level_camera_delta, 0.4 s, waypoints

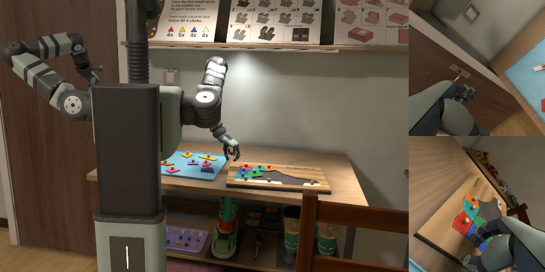R 129 522 1538, 1 100 -2, 93 -2 -36, 22, tips 13 22 105, 20 57 105, 6 57 105, -9 34 55. L -480 248 1572, 0 100 0, -6 0 -100, 81, tips 13 10 103, 18 -89 104, 3 -89 105, -11 -90 102. Base. Camera 1364, 0 26 96, 100 -2 0

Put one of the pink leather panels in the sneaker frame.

R418501556500443502501t500499500i500501500m500500500r500500500 L500500500 B500500500
